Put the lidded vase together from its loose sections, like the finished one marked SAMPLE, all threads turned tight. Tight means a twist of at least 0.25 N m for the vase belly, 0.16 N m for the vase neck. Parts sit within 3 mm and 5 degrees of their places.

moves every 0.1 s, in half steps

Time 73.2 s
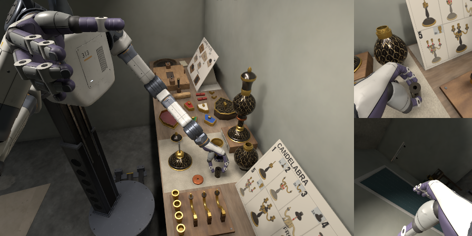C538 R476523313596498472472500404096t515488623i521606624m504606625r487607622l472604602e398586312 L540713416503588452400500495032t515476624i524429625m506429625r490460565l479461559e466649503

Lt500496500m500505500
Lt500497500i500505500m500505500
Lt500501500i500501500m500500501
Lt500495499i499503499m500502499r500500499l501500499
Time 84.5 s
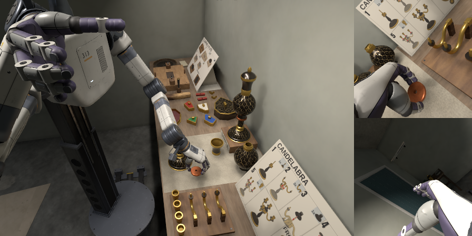C538 R476523313596498472472500404096t515488623i521606624m504606625r487607622l472604602e398586312 L514705413501600500402501518045t514488625i524428626m506427625r490460559l479460554e466649499

L473394572500510500500e514490593
L471398579500510502500e512486593
L471410579500510502500r499499499l500499499e509484590
L468424578500510502500
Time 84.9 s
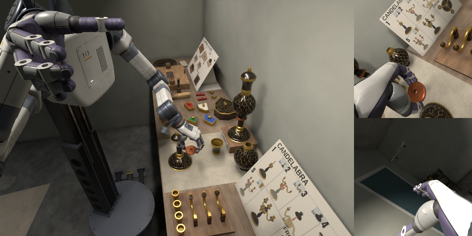C538 R476523313596498472472500404096t515488623i521606624m504606625r487607622l472604602e398586312 L509686428501600499403501525045t514488625i524428626m506427625r490459557l478459552e469647517

L467446570500508500500
L467470559500506500500r500499499l500500499
L472492544
L481506528502502502500
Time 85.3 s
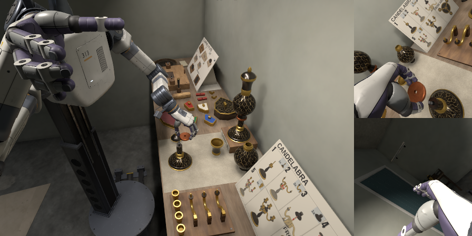C538 R476523313596498472472500404096t515488623i521606624m504606625r487607622l472604602e398586312 L503678440502600499404502529045t514488625i524428626m506427625r490458556l478458551e467645530

L491510514
hold
hold
hold
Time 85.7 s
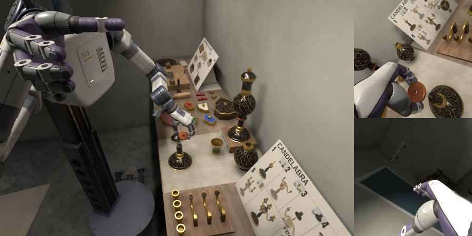C538 R476523313596498472472500404096t515488623i521606624m504606625r487607622l472604602e398586312 L502680442501600500405501530045t514488625i524428626m506427625r490457556l478458551e466645532

hold
L486502492
L474504483
L468510480
L475516485
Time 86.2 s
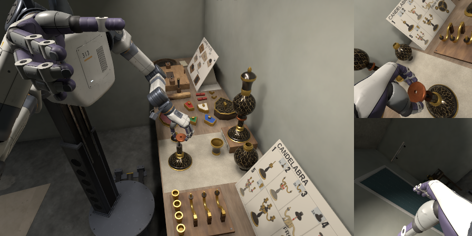C538 R476523313596498472472500404096t515488623i521606624m504606625r487607622l472604602e398586312 L498681439501600500405501530045t514488625i524428626m506427625r490457556l478458551e464647529

L486518492
L495516497
L500514500
L500512500
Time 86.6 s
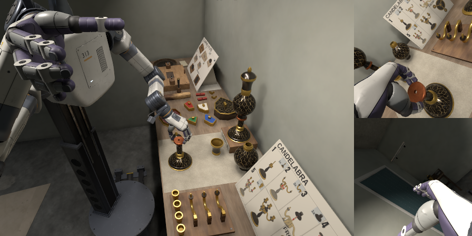C538 R476523313596498472472500404096t515488623i521606624m504606625r487607622l472604602e398586312 L496684439501600500405501530045t514488625i524428626m506427625r490457556l478458551e463648529

L500508500
L500502500
hold
hold
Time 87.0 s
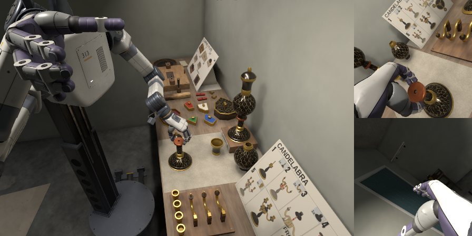C538 R476523313596498472472500404096t515488623i521606624m504606625r487607622l472604602e398586312 L496685438501600500405501530045t514488625i524428626m506427625r490457556l478458551e462648529

L500512500e503498504
L500524500
L500528500
L500518500
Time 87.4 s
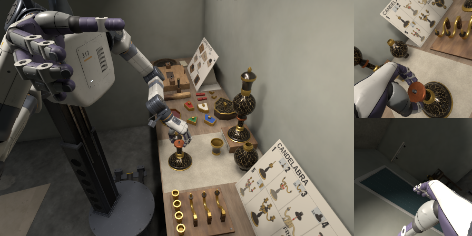C538 R476523313596498472472500404096t515488623i521606624m504606625r487607622l472604602e398586312 L496690439501600500405501530045t514488625i524428626m506427625r490457556l478458551e462648529

L500510500
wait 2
Lt502482498i499510498m500507498
Lt501494500i500503500m500502500
Lt500501500i500499500m500499500
Lt500503500i500497500m500497500
Lt500505500i500495500m500495500
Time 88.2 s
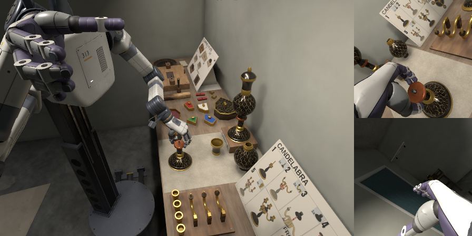C538 R476523313596498472472500404096t515488623i521606624m504606625r487607622l472604602e398586312 L496690439501600500405501530050t514490625i524426626m506425625r490457556l478458551e461648529

Lt501510500i499484500m500486500r500500503l501501504
Lt501505500i499487500m500488500r500501504l500501503
Lt501500500m500493500r500502507l501502506
Lr500501504l500501503
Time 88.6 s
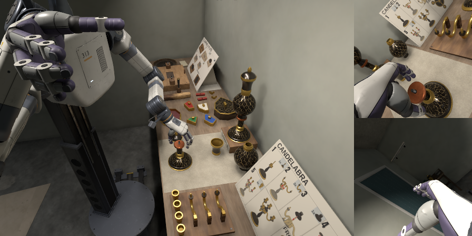C538 R476523313596498472472500404096t515488623i521606624m504606625r487607622l472604602e398586312 L496690439501600500405501530069t515497625i523412626m506413625r490459560l478460555e461648529

Lt500497500r500499503l500500503
L500496500i500501500r500500502l500500502
L502478500t500499500r500500502l501501502
L510456498l501500501
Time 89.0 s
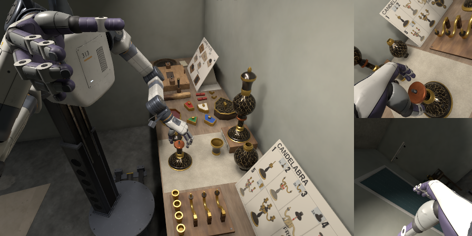C538 R476523313596498472472500404096t515488623i521606624m504606625r487607622l472604602e398586312 L496689439501600500405501530066t515494625i523413626m506413625r490459564l478461558e462648529

L542442494r500501501l501500501
L577438487r500501501e551474478
L605446484500498500500e560468472
L619456481r500500501e559466466
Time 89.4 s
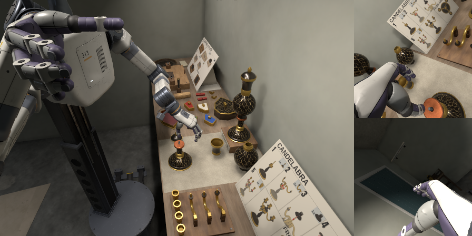C538 R476523313596498471471500404096t515488623i521606624m504606625r487607622l472604602e398586312 L509677436501600500404501529066t515494625i523413626m506413625r490460565l479461559e470644525

L623468482500498502500e554466463
L625472482e553464459
L627476481500498500500e550464456
L624478480e545464450
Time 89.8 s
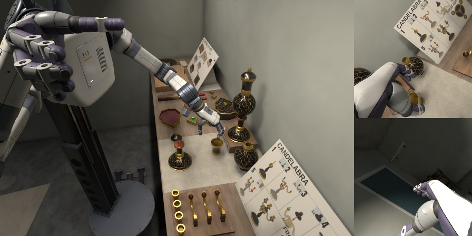C538 R476523313596498471471500404096t515488623i521606624m504606625r487607622l472604602e398586312 L533672433500600500404500528066t515494625i523413626m506413625r490460566l479461559e481637517

L626482479500498498500e545460446
L624486480e541456441
L623492482500498500500e538454435
L615500484e533454430
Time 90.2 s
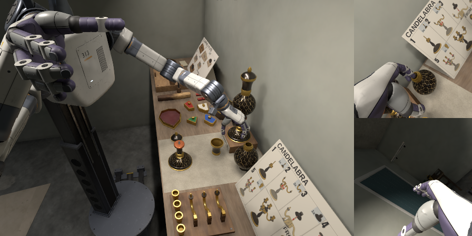C538 R476523313596498471471500404096t515488623i521606624m504606625r487607622l472604602e398586312 L558669429499600500404499527066t515494625i523413626m506413625r490460566l479461559e490628505

L595514486500498498500e524462436
L571526488e514470444
L542530494500498498500
L516526497
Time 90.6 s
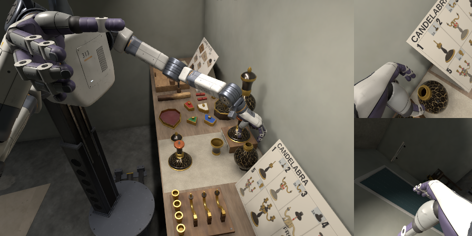C538 R476523313596498471471500404096t515488623i521606624m504606625r487607622l472604602e398585312 L574672426499600500404499526066t515494625i523413626m506413625r490460566l479461559e493621494

L502518500
hold
hold
hold
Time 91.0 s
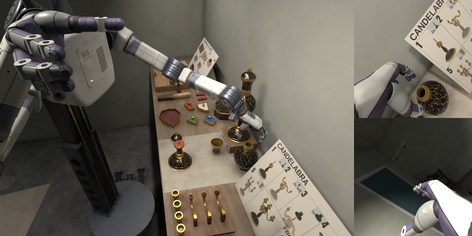C538 R476523313596498472472500404096t515488623i521606624m504606625r487607622l472604602e398586312 L574674426500600500403500526066t515494625i523413626m506413625r490460566l479461559e493622493

hold
L500518500t500496500i500503500m500505500
L500536502
L498546502t500496500i500503500m500505500
L500542500t500497500i501503500m500504500
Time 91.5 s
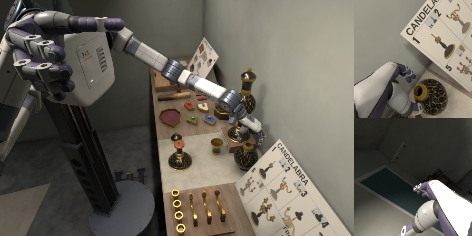C538 R476523313596498472472500404096t515488623i521606624m504606625r487607622l472604602e398586312 L574680426500600500403500526059t515490625i523416626m506418625r490460566l479461559e492623491

L500536498t500496500i501504500
L500528500t500501500i500499500m500501500
L500516500t500495499i500502499m500503499r500500499
Lt500498500i500502500m500500499r500501500
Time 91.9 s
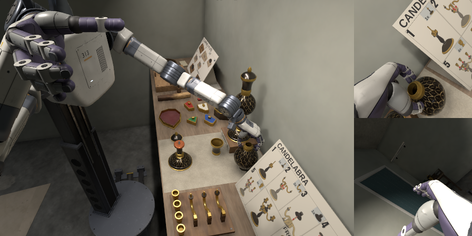C538 R476523313596498472472500404096t515488623i521606624m504606625r487607622l472604602e398586312 L574686426500600500403500526054t515488625i524418626m506421625r490460566l479461559e491624489

Lt500493499i500505499m500503499r500500499
Lt500501500i500501500m500498501r500500501
Lt500501500
Lt500496500i500505500m500504500
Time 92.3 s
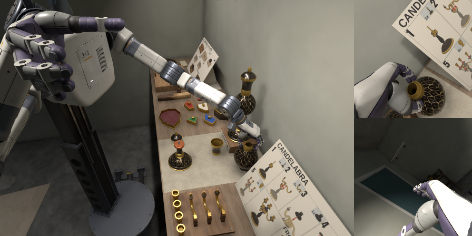C538 R476523313596498472472500404096t515488623i521606624m504606625r487607622l472604602e398586312 L574686426500600500403500526050t515485624i524421625m506420625r490460566l479461559e491624489

Lt500495500i500505500m500505500
Li500505500m500505500
Lt500496500i500504500m500505500
Lt500501500i500504500m500505500
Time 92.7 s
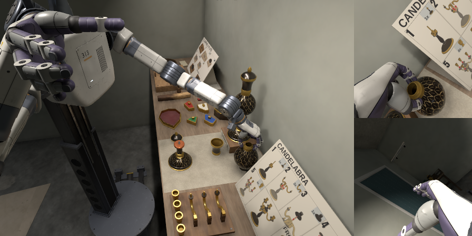C538 R476523313596498472472500404096t515488623i521606624m504606625r487607622l472604602e398586312 L574686426500600500403500526039t515481624i524427625m506427625r490460566l479461559e491624489

Li500504500m500505500
Lt500492499m500503499r500500499
Lt502474494i499509498m500509497r500500497l500500498
Lt504460486i498516495m499515493
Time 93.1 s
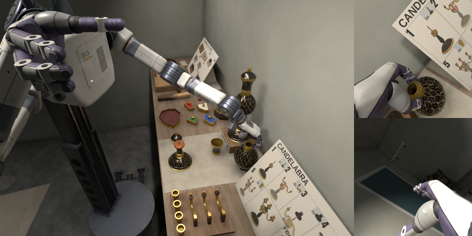C538 R476523313596498472472500404096t515488623i521606624m504606625r487607622l472604602e398586312 L574686426500600500403500526035t515479624i524429625m506429625r490460565l479461558e491624489

Lt504459484i497519494m499519492r500500497l501500497
L500496500t504459484i497521494m499521492r500500497
L500490500r500500497l501499498
L494478501r500500497l500500498
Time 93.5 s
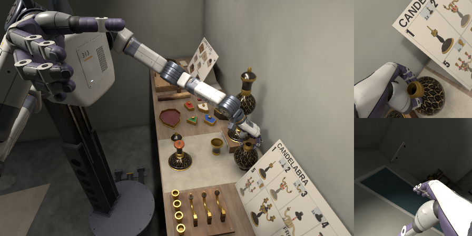C538 R476523313596498472472500404096t515488623i521606624m504606625r487607622l472604602e398586312 L574685426500600500403499526034t515478624i523429625m506429625r490460561l479460555e491624489

L484462503500498498500r500500497l500500498
L467448507500496500500
L449436512500492500500t504459483i498521493r500499497l500499498
L432432515500490500500e493518560
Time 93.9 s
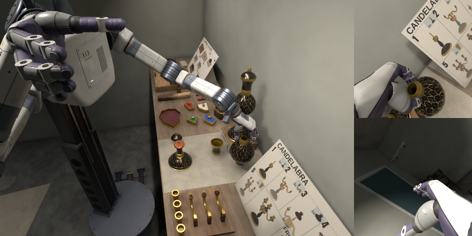C538 R476523313596498472472500404096t515488623i521606624m504606625r487607622l472604602e398586312 L566675428500600500403500522034t515478624i524429625m506429625r490460558l479460553e490627497

L416432518500488500500e490520561
L404436519500486500500r499499499l500499499e486520556
L396438520500484502500
L394442521500484502500
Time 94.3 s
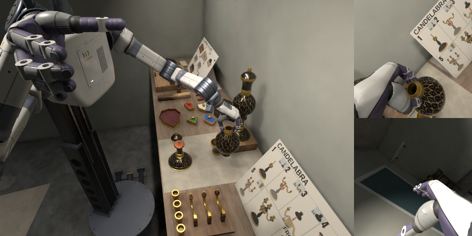C538 R476523313596498472472500404096t515488623i521606624m504606625r487607622l472604602e398586312 L548663432501600500401501513034t515478624i524430625m506429625r490459557l478459552e487631508

L392442523500484502500r500499499l500499499
L396446522500486502500
L400450522500486502500
L406454518500486502500e489510506
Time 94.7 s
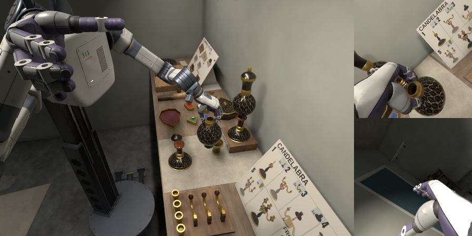C538 R476523313596498472472500404096t515488623i521606624m504606625r487607622l472604602e398586312 L530655436500600499400500504034t515478624i524430625m506429625r490458556l478458551e483635513

L414460517502488502500e492508502
L425466515502492502500e493506497
L439472512500494502500e495508495
L454476505500496500500e513488502
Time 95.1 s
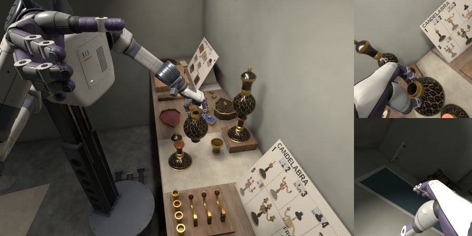C538 R476523313596498472472500404096t515488623i521606624m504606625r487607622l472604602e398586312 L514647439500600499400500497034t515478624i524430625m506429625r490458556l478458551e482636513

L468482502e540452519
L480488504500498502500e547440523
L489494506500498502500e530460517
L494496503500498502500
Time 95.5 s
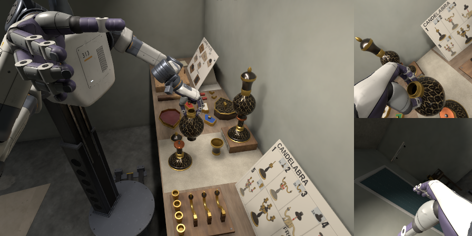C538 R476523313596498472472500404096t515488623i521606624m504606625r487607622l472604602e398586312 L510646440500600500400500496034t515478624i524430625m506429625r490458556l478458551e488628517

hold
hold
hold
L500498500
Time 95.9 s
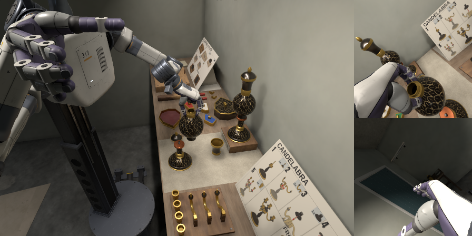C538 R476523313596498472472500404096t515488623i521606624m504606625r487607622l472604602e398586312 L510646440500600500400500495034t515478624i524430625m506429625r490458556l478458551e488628516

L498498500
L485496499e515480505
L471496498e528458507
L457496498e538440507
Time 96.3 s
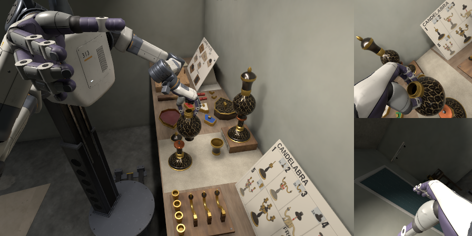C538 R476523313596498472472500404096t515488623i521606624m504606625r487607622l472604602e398586312 L506646440500600500400500496034t515478624i524430625m506429625r490458556l478458551e491625517

L451498497e539436501
L449500500e533444493
L455504499e525456491
L467510500e515472491
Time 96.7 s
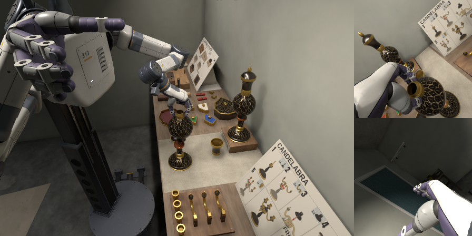C538 R476523313596498472472500404096t515488623i521606624m504606625r487607622l472604602e398586312 L498646440500600500400500495034t515478624i524430625m506429625r490458556l478458551e497614516

L479514498e509484494
L490514500e506490499
L498510500e504488499
L500508500e506486501
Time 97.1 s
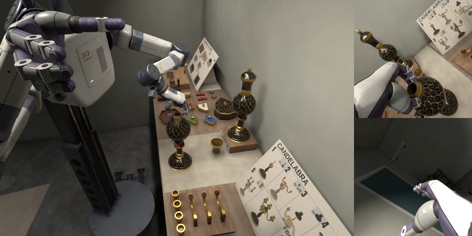C538 R476523313596498472472500404096t515488623i521606624m504606625r487607622l472604602e398586312 L495649439500600500400500496034t515478624i524430625m506429625r490458556l478458551e498611516

L500508500e506484501
L500506500e506484501
L500506500e506484501
hold
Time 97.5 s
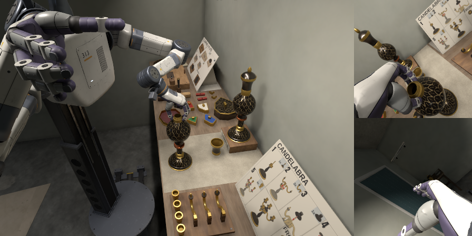C538 R476523313596498472472500404096t515488623i521606624m504606625r487607622l472604602e398586312 L495652439500600500400500496034t515478624i524430625m506429625r490458556l478458551e500608516

hold
hold
L500500500500504500500t503462486i497520494m500519493r500499500
L498502500500510500500t503468489i497517495m500516494
L498504500500522500500t502471491i497515496m501515495
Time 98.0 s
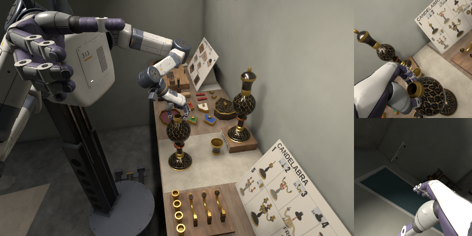C538 R476523313596498472472500404096t515488623i521606624m504606625r487607622l472604602e398586312 L495652439500600500400500498034t515478624i524430625m506429625r490457556l478458551e500608517

L500504500500536500500t502474492i497514496m500514495
L500502502500554500500t502476494i498513497m500512496e499470555
L498500502500574500500t501477494i498512497
L498500502500592500500t501478494i499511497m500511496e487454590
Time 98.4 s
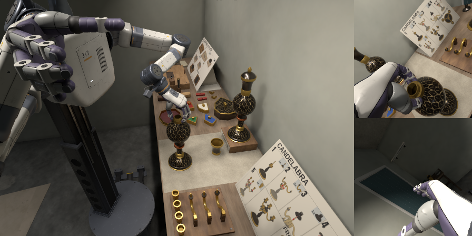C538 R476523313596498472472500404096t515488623i521606624m504606625r487607622l472604602e398586312 L495653439500600500405500532035t515479624i523429625m506429625r490457556l478458551e499603526

L498500502500604500500t501479495e482448593
L498500502498608500500
L498500502498606502500t500481496m500510497e486436562
L498500502498596502500e496430531
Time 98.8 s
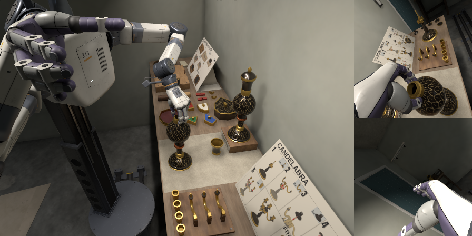C538 R476523313596498472472500404096t515488623i521606624m504606625r487607622l472604602e398586312 L495653439500600501450499586035t515478624i523429625m506428625r490457556l478458551e496592542

L498500500498584500500i499511498e507420505
L498502500498576500500e514416487
L498500502500570502500
L500500502500566502500
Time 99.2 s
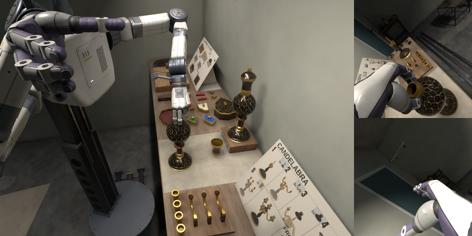C538 R476523313596498472472500404096t515488623i521606624m504606625r487607622l472604602e398586312 L495653439500600501501499600035t514479624i524429625m506428625r490457556l478458551e498577541

L500500502500566500500
L500500502500572500500
L500500502500584500500e513536465
L500502502498594500500
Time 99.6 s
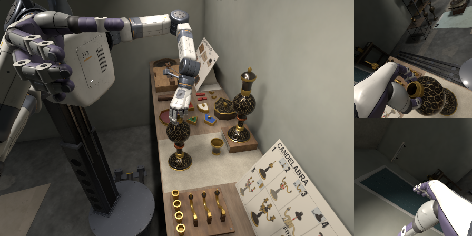C538 R476523313596498471471500404096t515488623i521606624m504606625r487607622l472604602e398586312 L495653439500600501548499588035t514479624i524429626m506428625r490457556l478458551e500580536

L500502502498604500500e521526433
L500500502500610500500
L500500500502612500500
L500502500502612500500e517508399
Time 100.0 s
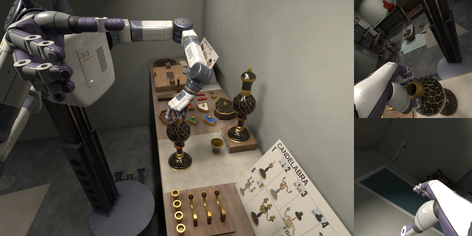C538 R476523313596498471471500404096t515488623i521606624m504606625r487607622l472604602e398586312 L495653439500600500591500542035t514479624i524429626m506428626r490457556l478458551e504585521

L500500502500612500500
L500500502500612500500e507490403
L500502500502610500500
L500500500502606500500t503481496e498488419
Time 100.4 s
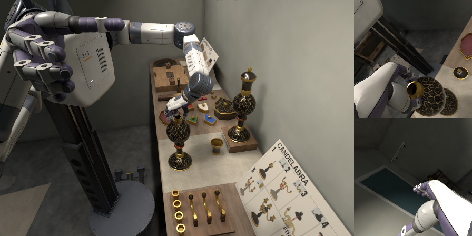C538 R476523313596498471471500404096t515488623i521606624m504606625r487607622l472604602e398586312 L495653439500600500592500460035t514479625i524429625m506428625r490457556l478458551e506584502

L500500500500596500500
L500500502500576500500e496486458
Re496500499 L500500502500544500500
hold
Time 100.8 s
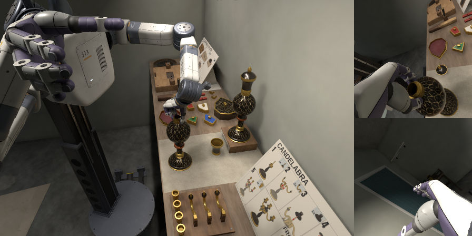C538 R476523313596498472472500404096t515488623i521606624m504606625r487607622l472604602e397585312 L495653439500600500559500419035t516479625i524429626m506429625r490457556l478458551e505582493

hold
hold
L500500500500496500500t500482496i498509498m500508498
L500502500500488498500t500492499i499504499m500504499
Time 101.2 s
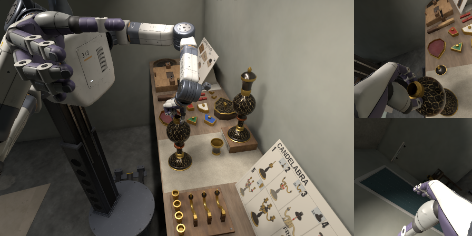C538 R476523313596498472472500404096t515488623i521606624m504606625r487607622l472604602e398585312 L495653439500600500559500419035t515479625i524429626m506429625r490457556l478458551e505582493

L500502500500464500500t500501500i500499500m500499500e501504518
L502502500500436500500t501503500i500497500m500498500
L502502500500412500500t501504500i500496500m500496500e504510550
L502500500500400500500t501506500i500493500m500494500r500501502l500501501
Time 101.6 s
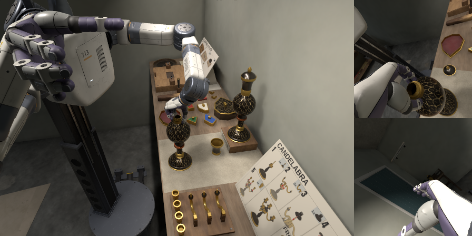C538 R476523313596498472472500404096t515488623i521606624m504606625r487607622l472604602e397585312 L495653439500600500580500440040t515482625i524427626m507426626r490457556l478458551e506584499

L500498502500396500500t500504500r500501504l501502505e500504584
L500498502498394500500t500501500i500497500l500502503
L500498502498394500500r500502506l501502505e491500598
L500498502498394500500r500501505l501501504
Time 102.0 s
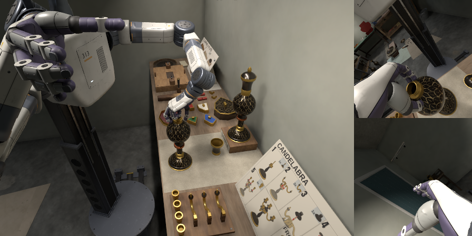C538 R476523313596498472472500404096t515488623i521606624m504606625r487607622l472604602e398586312 L496653439501600500599499516049t516485625i524421626m507421626r490459561l478460555e505585516

L498500502498394500500m500501500r500501505e482488593
L498500500498394500500r500500502l500500502
L498500500500396500500r500500502l500500502
L498500500498400500500r500500501l500500501e479464561
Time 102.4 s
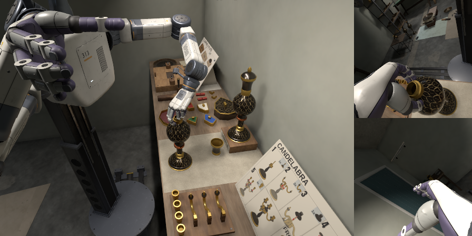C538 R476523313596498472472500404096t515488623i521606624m504606625r487607622l472604602e398586312 L496653440500600501570499572049t516485625i524421626m507422626r490460565l479461559e501582533

L498500500498416500500e487444535
L498498500498432500500
L498498498500442500500
L498500498500442500500e498456498
